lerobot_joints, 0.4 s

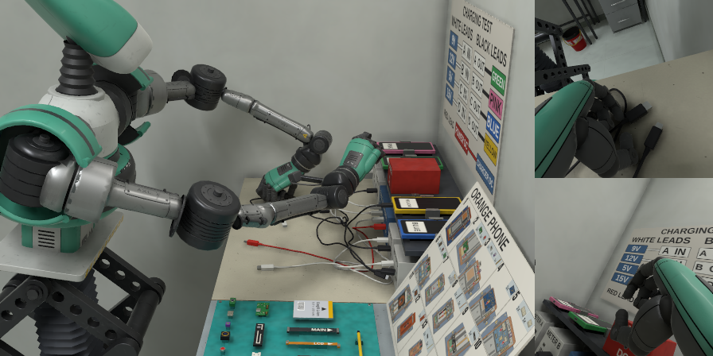R joints 74 -10 -83 43 -132 -24 -156, 616 300 187, 39 83 -40, 27 31 91, 7, tips 17 31 106, 18 63 107, 6 43 74, -10 40 66, -21 39 60. L joints 90 62 -107 73 -82 105 32, 387 473 -4, -9 26 -96, 96 28 -1, 8, tips 17 -30 106, 18 -63 107, 6 -44 74, -10 -41 66, -22 -39 60. Torso joints 229. Base. Camera 504 -1185 714, -8 93 -36, 100 8 -2
{"right_j1.pos": 74.3, "right_j2.pos": -9.7, "right_j3.pos": -83.0, "right_j4.pos": 43.1, "right_j5.pos": -131.8, "right_j6.pos": -24.3, "right_j7.pos": -156.2, "right_grip.pos": 7, "right_thumb_x.pos": 17.5, "right_thumb_y.pos": 31.4, "right_thumb_z.pos": 106.4, "right_index_x.pos": 17.8, "right_index_y.pos": 62.7, "right_index_z.pos": 107.4, "right_middle_x.pos": 6.3, "right_middle_y.pos": 43.3, "right_middle_z.pos": 74.3, "right_ring_x.pos": -9.6, "right_ring_y.pos": 40.2, "right_ring_z.pos": 66.4, "right_little_x.pos": -20.8, "right_little_y.pos": 39.1, "right_little_z.pos": 59.7, "left_j1.pos": 89.8, "left_j2.pos": 62.2, "left_j3.pos": -107.2, "left_j4.pos": 73.4, "left_j5.pos": -81.6, "left_j6.pos": 105.4, "left_j7.pos": 32.2, "left_grip.pos": 9, "left_thumb_x.pos": 17.2, "left_thumb_y.pos": -29.8, "left_thumb_z.pos": 106.2, "left_index_x.pos": 18.0, "left_index_y.pos": -62.6, "left_index_z.pos": 106.6, "left_middle_x.pos": 6.4, "left_middle_y.pos": -43.8, "left_middle_z.pos": 74.1, "left_ring_x.pos": -9.5, "left_ring_y.pos": -40.6, "left_ring_z.pos": 66.3, "left_little_x.pos": -21.6, "left_little_y.pos": -38.7, "left_little_z.pos": 59.7, "t1.pos": 229.1, "forward.pos": 0.0, "left.pos": 0.0, "turn_left.pos": 0.0}

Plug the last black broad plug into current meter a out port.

{"right_j1.pos": 74.3, "right_j2.pos": -9.7, "right_j3.pos": -82.9, "right_j4.pos": 43.1, "right_j5.pos": -131.8, "right_j6.pos": -24.3, "right_j7.pos": -156.2, "right_grip.pos": 7, "right_thumb_x.pos": 17.5, "right_thumb_y.pos": 31.4, "right_thumb_z.pos": 106.4, "right_index_x.pos": 17.4, "right_index_y.pos": 62.1, "right_index_z.pos": 107.6, "right_middle_x.pos": 6.2, "right_middle_y.pos": 43.4, "right_middle_z.pos": 74.9, "right_ring_x.pos": -9.7, "right_ring_y.pos": 39.5, "right_ring_z.pos": 66.0, "right_little_x.pos": -20.6, "right_little_y.pos": 39.1, "right_little_z.pos": 59.7, "left_j1.pos": 89.5, "left_j2.pos": 62.2, "left_j3.pos": -106.1, "left_j4.pos": 72.1, "left_j5.pos": -78.8, "left_j6.pos": 105.8, "left_j7.pos": 35.8, "left_grip.pos": 10, "left_thumb_x.pos": 17.1, "left_thumb_y.pos": -30.5, "left_thumb_z.pos": 106.3, "left_index_x.pos": 17.1, "left_index_y.pos": -66.1, "left_index_z.pos": 109.6, "left_middle_x.pos": 6.4, "left_middle_y.pos": -43.4, "left_middle_z.pos": 73.8, "left_ring_x.pos": -9.5, "left_ring_y.pos": -40.7, "left_ring_z.pos": 66.5, "left_little_x.pos": -21.4, "left_little_y.pos": -38.8, "left_little_z.pos": 59.8, "t1.pos": 229.0, "forward.pos": -0.1, "left.pos": 0.0, "turn_left.pos": 0.0}
